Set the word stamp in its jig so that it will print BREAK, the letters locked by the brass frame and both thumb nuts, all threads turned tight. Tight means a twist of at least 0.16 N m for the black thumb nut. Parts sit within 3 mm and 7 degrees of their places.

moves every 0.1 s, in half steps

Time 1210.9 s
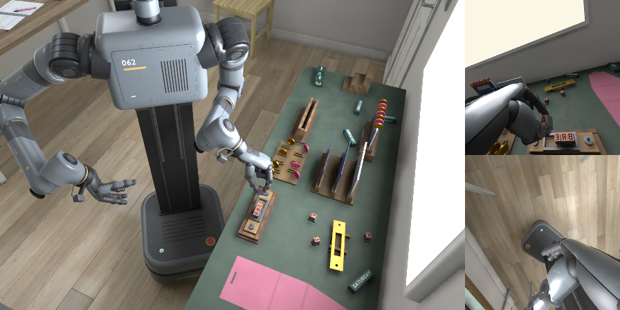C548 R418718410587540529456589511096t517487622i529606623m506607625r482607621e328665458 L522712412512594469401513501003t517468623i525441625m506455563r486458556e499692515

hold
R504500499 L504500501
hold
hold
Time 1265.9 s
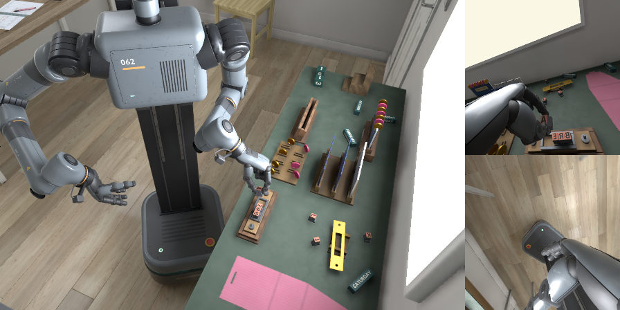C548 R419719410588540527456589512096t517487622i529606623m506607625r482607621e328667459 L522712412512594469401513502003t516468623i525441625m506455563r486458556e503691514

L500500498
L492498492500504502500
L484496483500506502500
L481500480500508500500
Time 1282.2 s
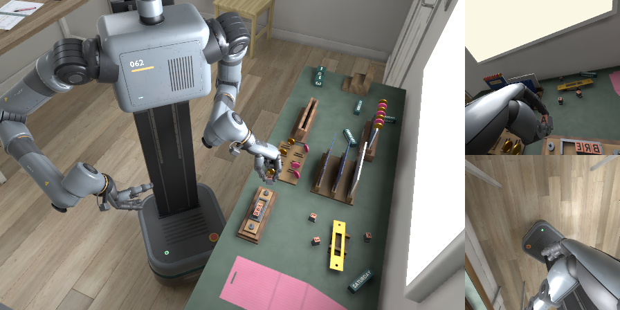C548 R432720407582540542455589504096t517487622i529606623m506607625r482607621e334667440 L531711424515594471401512488003t517468623i525441625m506455563r486458556e497693522

L516502523500492498500
L509502514
hold
L500500500
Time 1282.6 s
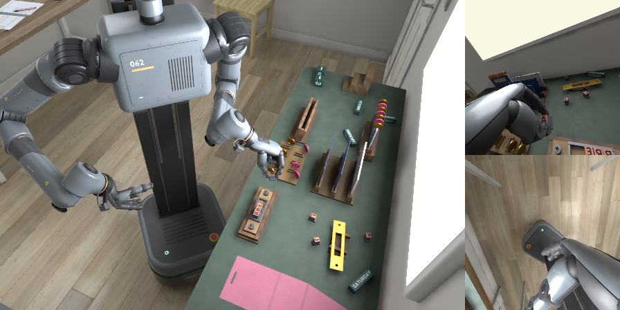C548 R432719407582540542455589504096t517487622i529606623m506607625r482607621e334667440 L534712427517594471402513485003t517468623i525441625m506455563r486458556e496691524

hold
B500500499
B500500489
B500500471
R498500500 B500500454
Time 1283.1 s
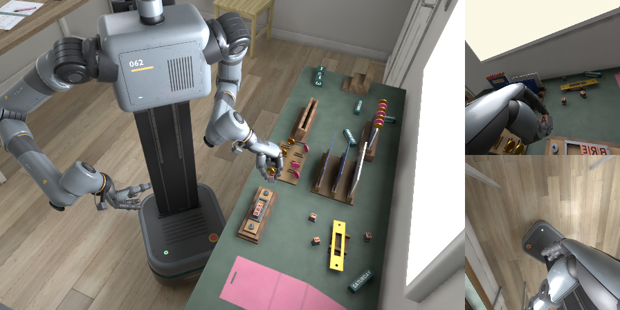C548 R429719408583540539455589505096t517487622i529606623m506607625r482607621e333667444 L532712424515594470401513488003t517468623i525441625m506455563r486458556e498691522

L498498498 B500500447
B500500452
B500500466
B500500486
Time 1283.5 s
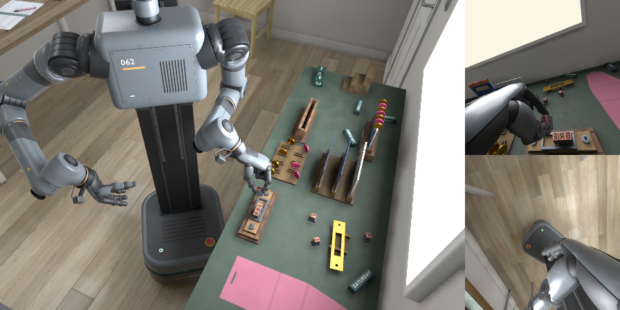C548 R418720410588540527456589512096t517487622i529606623m506607625r482607621e328667460 L522712412511594469401513503003t517468623i525441625m506455563r486458556e502692514

R504500499 L502502502
hold
hold
L500498500
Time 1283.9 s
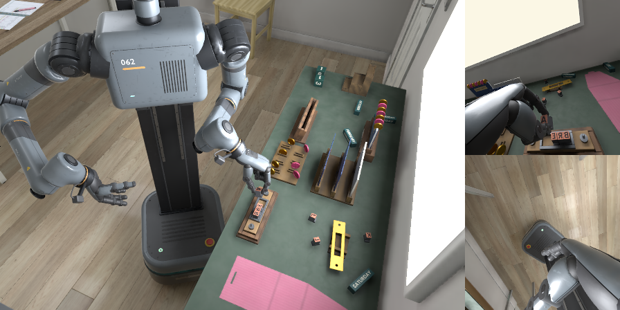C548 R418720410588540527456589512096t517487622i529606623m506607625r482607621e328667460 L522712412511594469401513503003t517468623i525441625m506455563r486458556e502691514

hold
hold
hold
L492498492500504500500
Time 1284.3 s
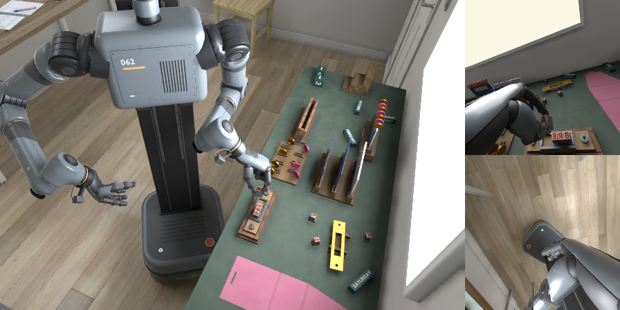C548 R418720410588540527456589512096t517487622i529606623m506607625r482607621e328667460 L522712412511594469401513503003t517468623i525441625m506455563r486458556e502691514

L484496483502506502500
L481500480500506502500
L483504479498506500500
L489502488
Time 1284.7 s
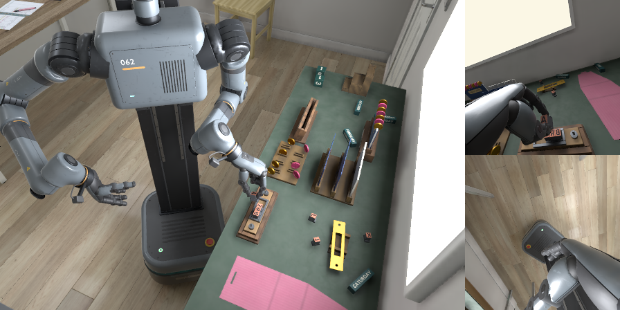C548 R418720410588540527456589512096t517487622i529606623m506607625r482607621e328667460 L518712407509594468401512507003t517468623i525441625m506455563r486458556e502693510

L497500497500502500500
hold
hold
B500500502
B500500512
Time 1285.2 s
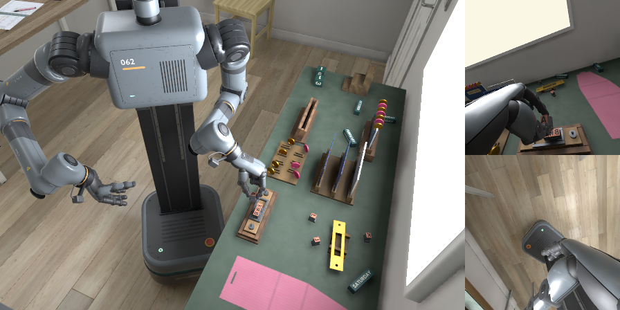C548 R418720410588540527456589512096t517487622i529606623m506607625r482607621e328667460 L518712407509594468401512508003t517468623i525441625m506455563r486458556e502693510

B500500529
R502500500 L502500502 B500500546
B500500553
L502500502 B500500547
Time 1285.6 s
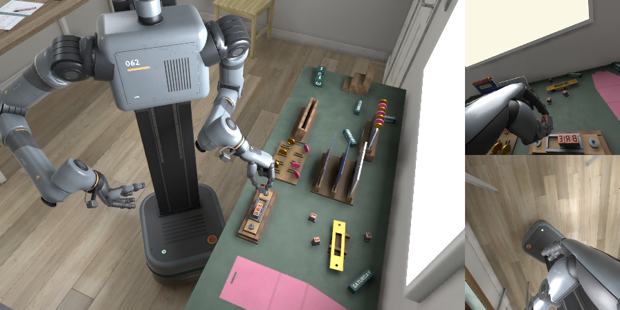C548 R428720408584540537455589506096t517487622i529606623m506607625r482607621e332667447 L527712417513594470401512496003t517468623i525441625m506455563r486458556e499693517

B500500531
L498500500 B500500512
L496500499
hold
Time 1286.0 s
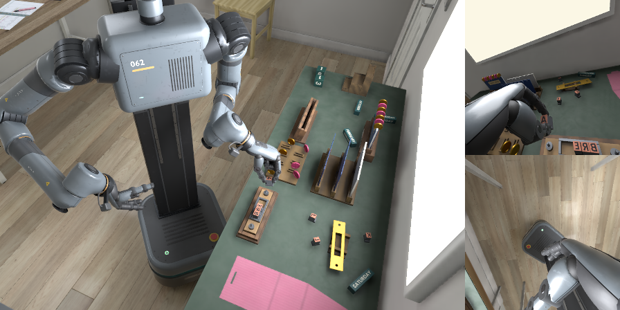C548 R432720407581540542455589504096t517487622i529606623m506607625r482607621e335667440 L530712422515594470401512490003t517468623i525441625m506455563r486458556e496693521

hold
hold
hold
hold
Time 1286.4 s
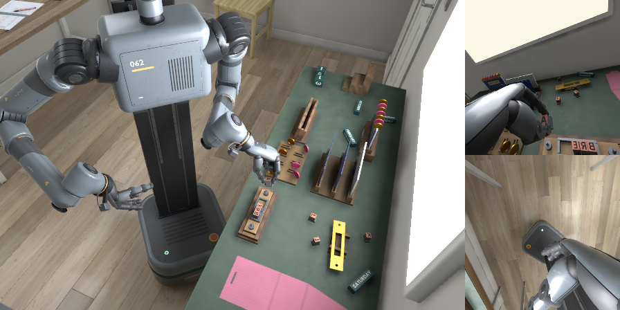C548 R432720407582540542455589504096t517487622i529606623m506607625r482607621e334667440 L530712422514594470401512491003t517468623i525441625m506455563r486458556e497693520

L507498511500496500500
L513496520500494500500
L516500525500492500500
L516502523500492498500
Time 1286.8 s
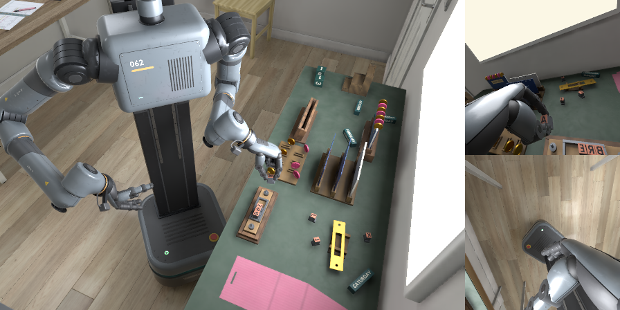C548 R432720407582540542455589504096t517487622i529606623m506607625r482607621e334667440 L532712425516594471402512487003t517468623i525441625m506455563r486458556e496692523

L509502514
hold
hold
hold
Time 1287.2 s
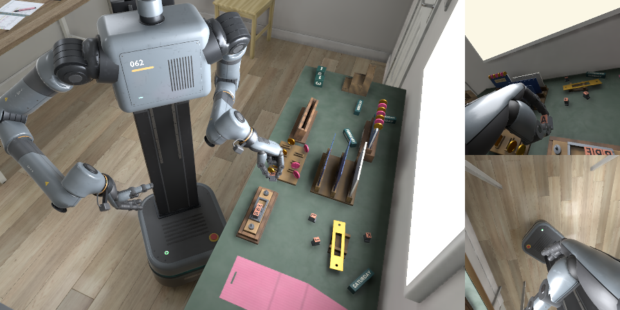C548 R432720407582540542455589504096t517487622i529606623m506607625r482607621e334667440 L534712427517594471402513485003t517468623i525441625m506455563r486458556e496691524

B500500495
B500500480
B500500461
R498500500 B500500449
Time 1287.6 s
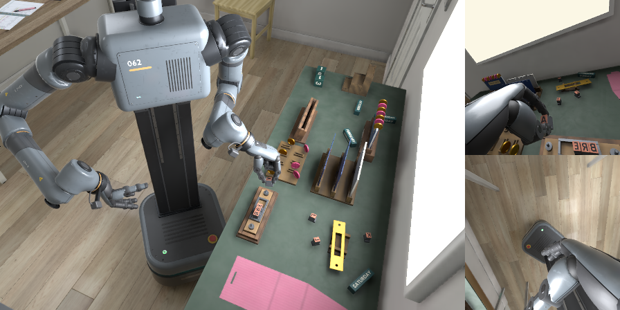C548 R426720408585540536455589507096t517487622i529606623m506607625r482607621e332667446 L529712420515594470401513492003t517468623i525441625m506455563r486458556e498691521

L498498498 B500500449
R498500500 B500500460
B500500478
L502500502
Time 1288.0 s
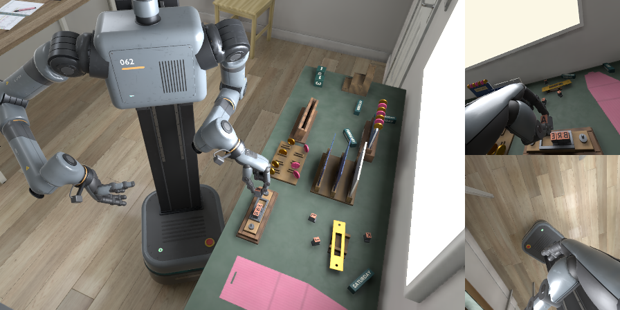C548 R418720410588540526456589512096t517487622i529606623m506607625r482607621e328667460 L521712411512594469401513503003t517468623i525441625m506455563r486458556e502691513

R504500499
hold
hold
hold
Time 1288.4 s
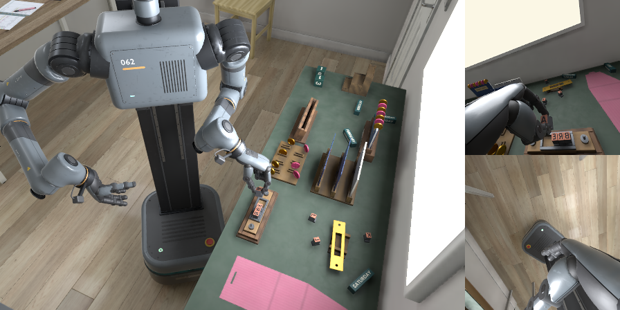C548 R419720410588540527456589512096t517487622i529606623m506607625r482607621e328667460 L522712412512594469401513502003t517468623i525441625m506455563r486458556e502691514

hold
L500500498
L492498492500504502500
L484496483500506502500
L481498480500508500500
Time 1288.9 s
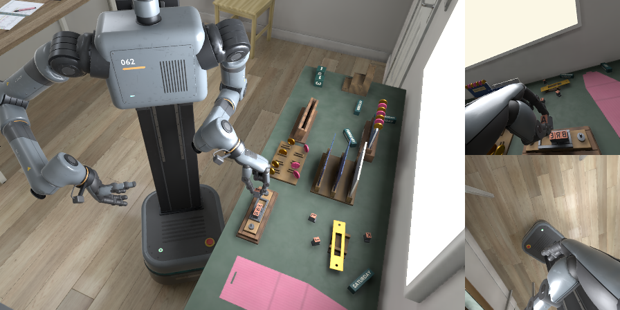C548 R419720410588540527456589512096t517487622i529606623m506607625r482607621e328667460 L520711410510594468401512504003t517468623i525441625m506455563r486458556e501692512

L483502481500508500500
L489502488
L497502497
hold
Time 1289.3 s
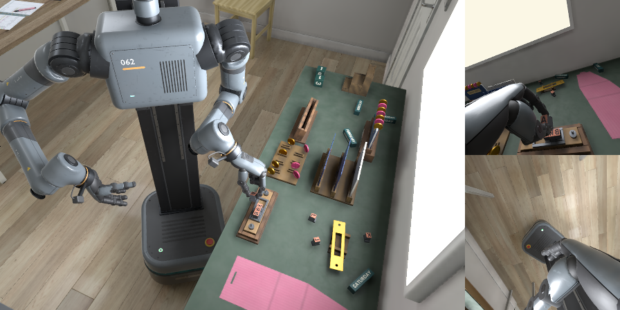C548 R419720410588540527456589512096t517487622i529606623m506607625r482607621e328667460 L518712407509594468401512508003t517468623i525441625m506455563r486458556e501693510

hold
B500500501
B500500511
B500500529
R502500500 B500500546
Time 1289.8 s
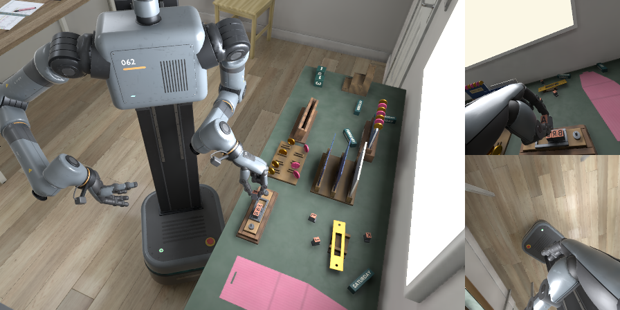C548 R421720409587540530456589510096t517487622i529606623m506607625r482607621e329667456 L520712410510594469401512504003t517468623i525441625m506455563r486458556e500693512

L502500502 B500500553
B500500547
B500500533
B500500513
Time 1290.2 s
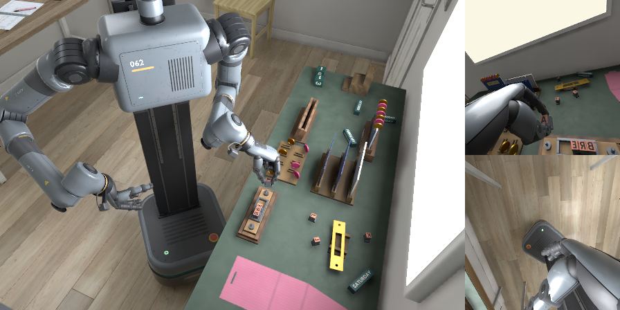C548 R432720407582540542455589504096t517487622i529606623m506607625r482607621e335667440 L530712422514594470401512491003t517468623i525441625m506455563r486458556e496693521

L498500498
hold
hold
hold
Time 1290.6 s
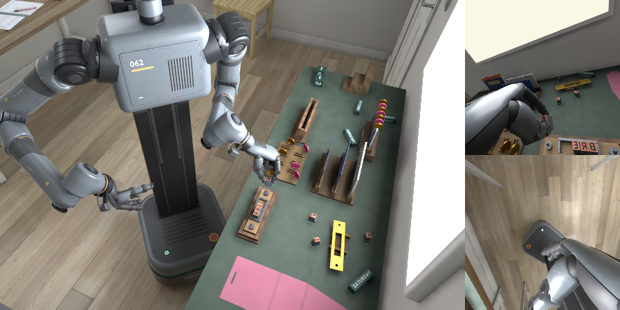C548 R432720407582540542455589504096t517487622i529606623m506607625r482607621e335667440 L530712422515594470401512490003t517468623i525441625m506455563r486458556e496693520

hold
hold
L507498511500496500500
L513496520500494500500
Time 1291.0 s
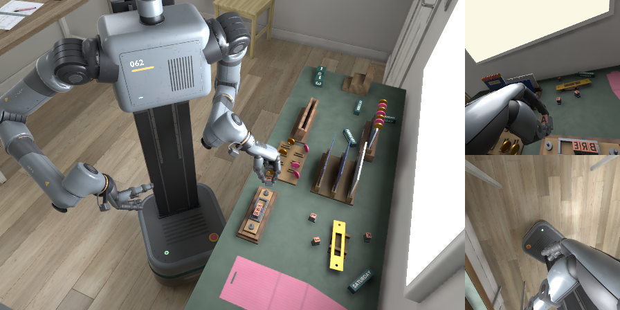C548 R432720407582540542455589504096t517487622i529606623m506607625r482607621e335667440 L531712423515594470401512489003t517468623i525441625m506455563r486458556e496693521

L516498523500494500500
L516502523500492498500
L509504514
hold
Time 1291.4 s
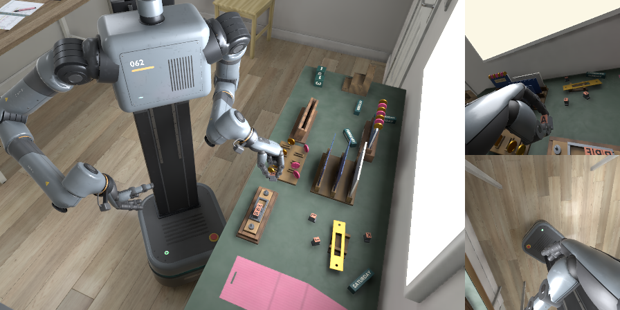C548 R432720407582540542455589504096t517487622i529606623m506607625r482607621e335667440 L534712427517594471402513485003t517468623i525441625m506455563r486458556e495691524

L500500500
hold
B500500498
B500500488
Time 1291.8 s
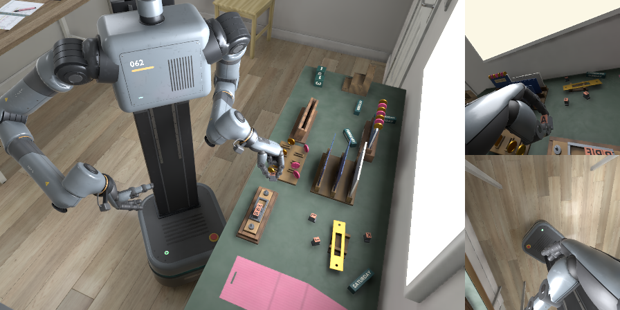C548 R432720407582540542455589504096t517487622i529606623m506607625r482607621e335667440 L534712427517594471402513485003t517468623i525441625m506455563r486458556e495691524

B500500471
R498500500 B500500454
L498498498 B500500448
B500500453
